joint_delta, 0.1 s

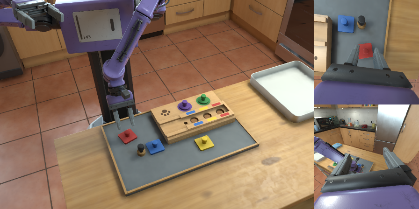R joints 145 80 76 138 -81 -41 -143, 435 -124 480, 74 66 -15, 67 -72 18, 94. L joints 132 4 34 103 84 46 86, 557 81 88, 46 9 -88, 20 -98 0, 42. Torso joints 688. Camera 1353 145 901, -74 6 -67, 12 99 -4

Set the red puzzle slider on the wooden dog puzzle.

R500501500500500501499500 L493494496498488495516500
